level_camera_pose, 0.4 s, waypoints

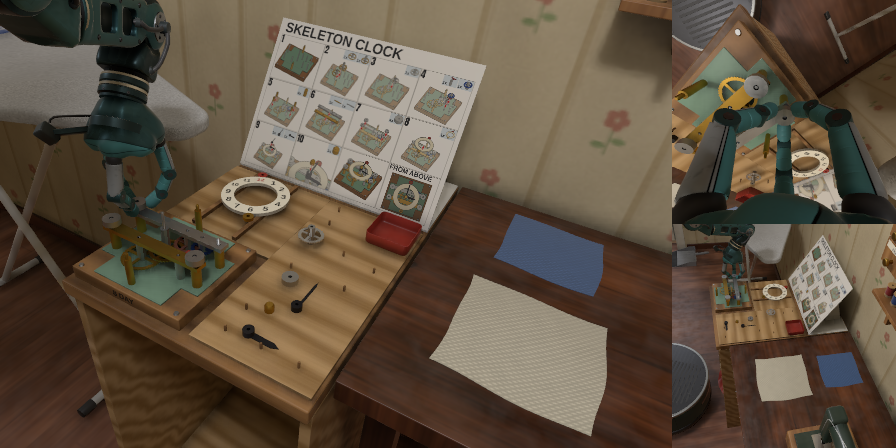R -253 424 615, -1 100 3, 11 -3 99, 18, tips 0 -17 152, 16 9 152, -15 9 152. Base. Camera 1263, 5 58 81, 100 -9 0
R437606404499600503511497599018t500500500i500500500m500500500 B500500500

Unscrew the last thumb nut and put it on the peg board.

R437606404500600503429498570004t500510495i486492493m513492493
